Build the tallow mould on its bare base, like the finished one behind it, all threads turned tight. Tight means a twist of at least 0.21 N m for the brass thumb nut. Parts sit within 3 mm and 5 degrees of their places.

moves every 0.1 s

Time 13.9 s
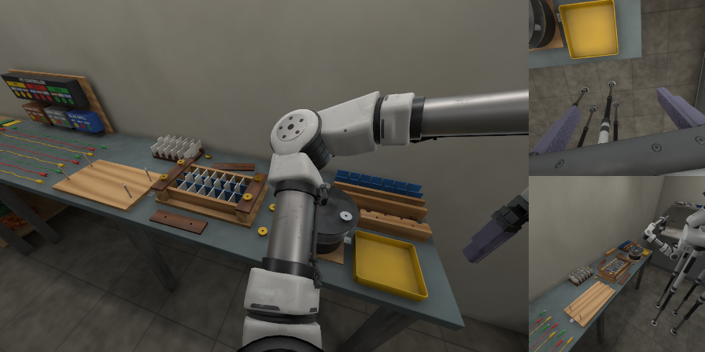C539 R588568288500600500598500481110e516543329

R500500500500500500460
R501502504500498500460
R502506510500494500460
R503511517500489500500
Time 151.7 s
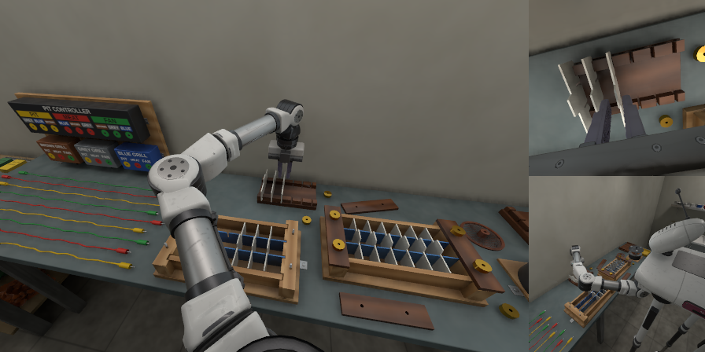C539 R517613393500600499599500484018e459563325

R500519500
R500517500
R500510500
hold
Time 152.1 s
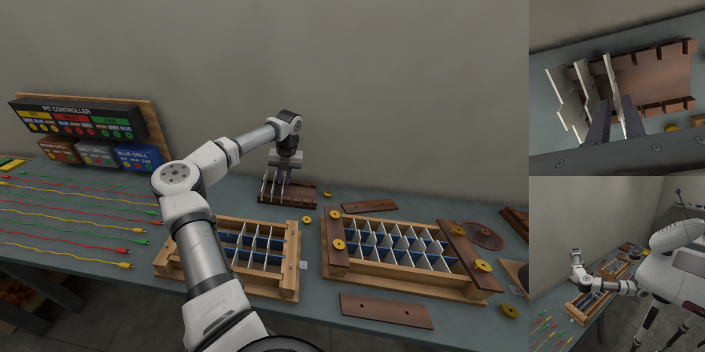C539 R517621393500600499599500484018e458566325

hold
R500500500
R500500500500500499482
hold
R500500500500500500500
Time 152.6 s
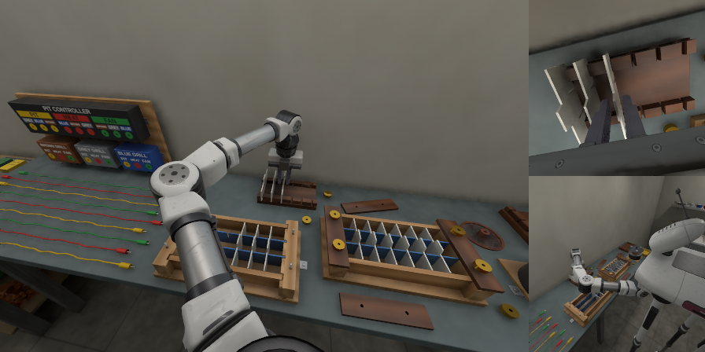C539 R517621393501600499599499484018e458566325

hold
hold
hold
hold
hold
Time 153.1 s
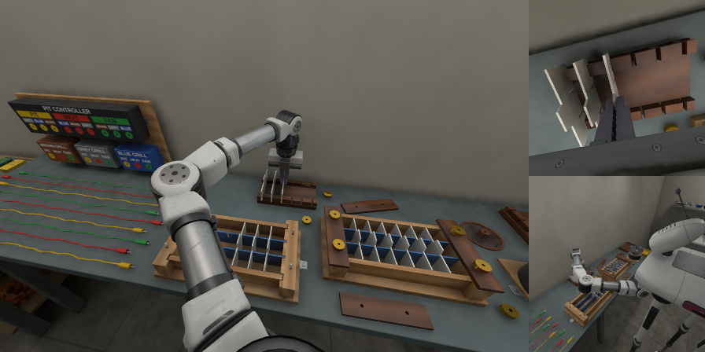C539 R517621393500600499599500484002e458566325

R500490500
R500478500
R500465500
R499458499
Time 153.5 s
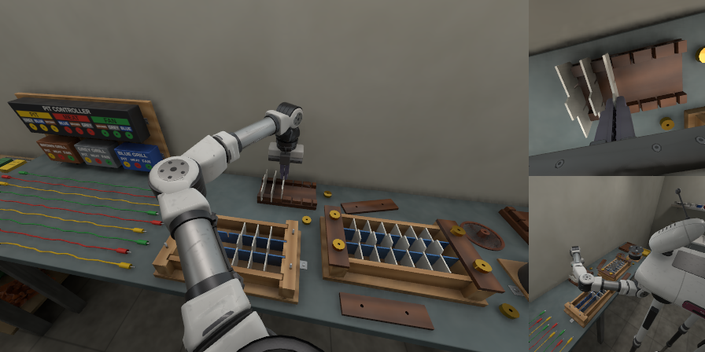C539 R517613393500600499599500484002e459562325

R496453494
R491454487
R481469474
R473486462
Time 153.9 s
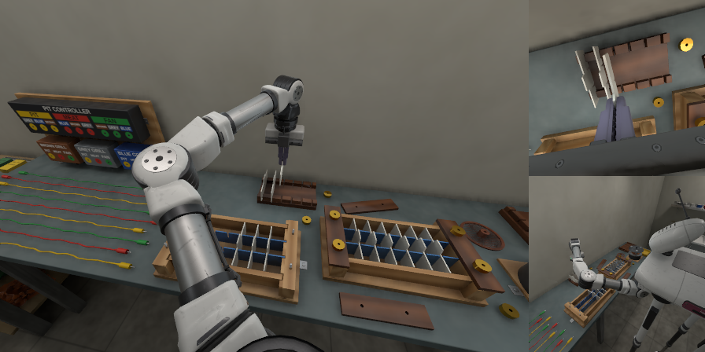C539 R513596387500600500599500483002e455554320

R467498456
R467502455
R467503454
R467503454
